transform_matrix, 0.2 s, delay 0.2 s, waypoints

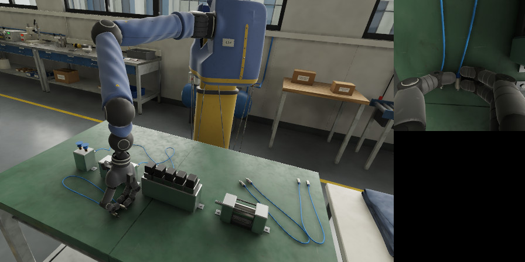R 850 -594 853, 11 -8 -99, -78 61 -13, 8, tips 0 -19 158, 15 10 160, -15 13 159. Base. Camera 1444 -451 1473, -87 17 -46, 15 99 8
matrix: -0.615 -0.780 0.112 0.850 -0.788 0.610 -0.076 -0.594 -0.008 -0.135 -0.991 0.853; gripper: 0.008; thumb: 0.000 -0.019 0.158; index: 0.015 0.010 0.160; middle: -0.015 0.013 0.159
base: 0.000 0.000 0.000

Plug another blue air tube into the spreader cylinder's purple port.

matrix: -0.616 -0.781 0.108 0.850 -0.788 0.611 -0.075 -0.594 -0.008 -0.131 -0.991 0.851; gripper: 0.006; thumb: 0.000 -0.019 0.159; index: 0.015 0.003 0.160; middle: -0.015 0.015 0.160
base: 0.000 0.000 -0.001
